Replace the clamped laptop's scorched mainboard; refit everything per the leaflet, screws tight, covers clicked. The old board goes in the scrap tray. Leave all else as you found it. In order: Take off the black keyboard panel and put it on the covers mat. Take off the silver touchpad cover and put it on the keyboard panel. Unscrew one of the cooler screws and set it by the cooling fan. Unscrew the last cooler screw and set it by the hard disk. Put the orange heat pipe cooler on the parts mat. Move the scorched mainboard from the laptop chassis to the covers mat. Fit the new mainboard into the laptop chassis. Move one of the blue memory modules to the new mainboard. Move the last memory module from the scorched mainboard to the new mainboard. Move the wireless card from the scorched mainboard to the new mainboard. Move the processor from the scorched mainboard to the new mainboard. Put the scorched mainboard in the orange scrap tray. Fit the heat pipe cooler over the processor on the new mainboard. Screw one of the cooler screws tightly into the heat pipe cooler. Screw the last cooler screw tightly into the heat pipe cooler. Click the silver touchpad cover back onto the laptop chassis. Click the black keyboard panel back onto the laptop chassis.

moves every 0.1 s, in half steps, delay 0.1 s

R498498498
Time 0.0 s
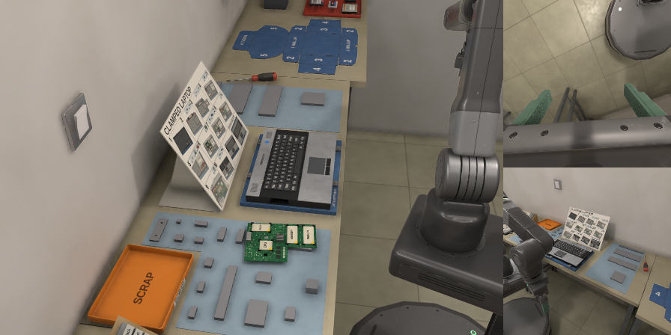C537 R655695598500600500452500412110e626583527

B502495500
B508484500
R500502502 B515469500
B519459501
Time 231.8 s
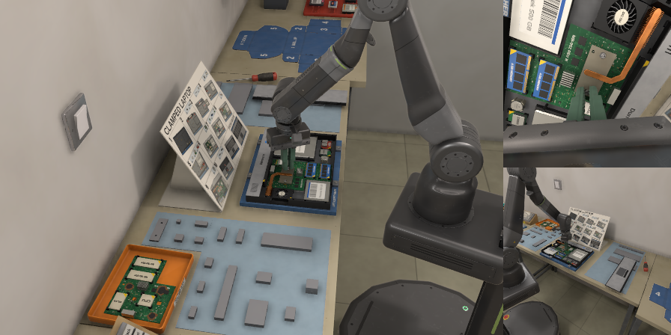C537 R523726553501600500402501482007e569591527

R500498500500612502500
R500498500500612500500
R500498500500612500500
R500498500500612500500
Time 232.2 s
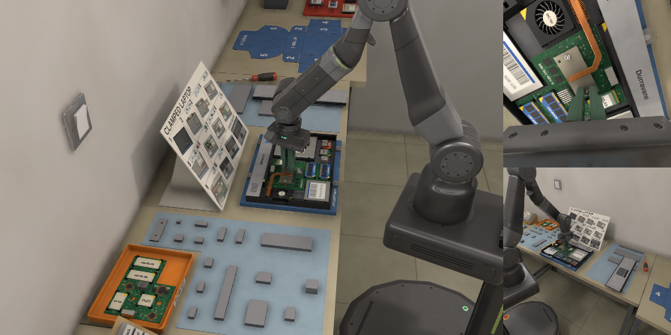C537 R523726553500600500420500560007e569591527

R500498500500612500500
R500498500502604500500
R500496500502566500500
R500494500
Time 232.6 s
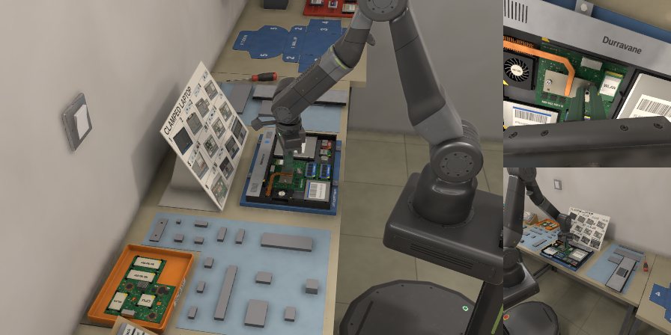C537 R523726553501600500489500599007e569591527

R500494500500504502500
hold
hold
R500496500500498500510
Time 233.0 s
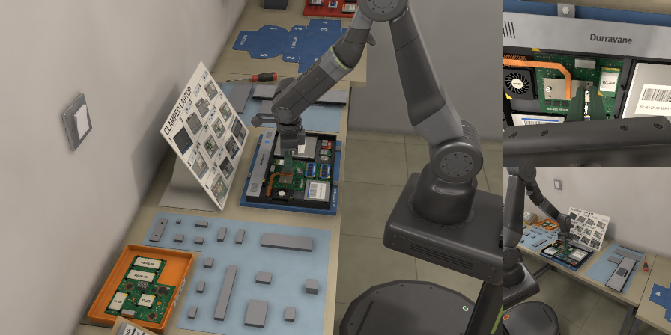C537 R523726553500600500500500600007e569591527

R500496500500490500500
R500496500500452502500
R500496500500412502500
R502498500500392500500
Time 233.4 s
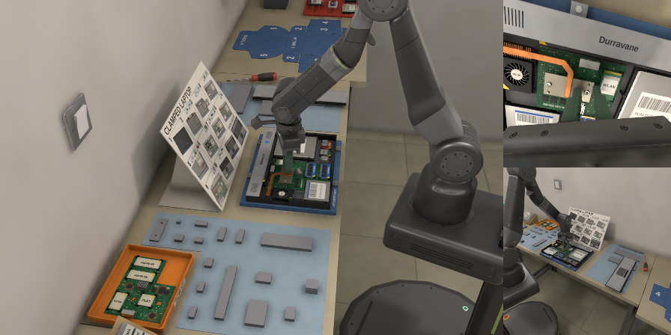C537 R523725553500600500477500597017e569591527

R504500500500388500500
R502500500500388500500
R502498500500388500500
R502498500500388500500
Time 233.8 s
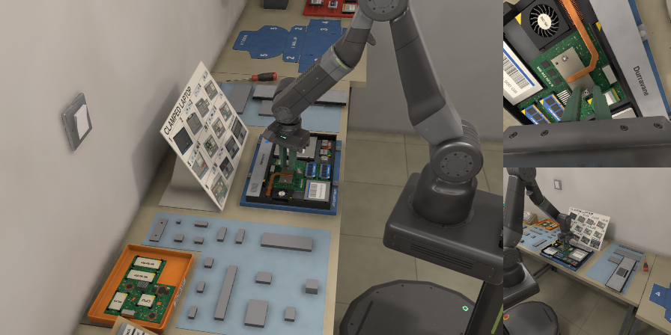C537 R523725553500600500408500539017e569591527

R502498500500388500500
R502498500500390500500
R502498500500390500500
R502500500500388500500
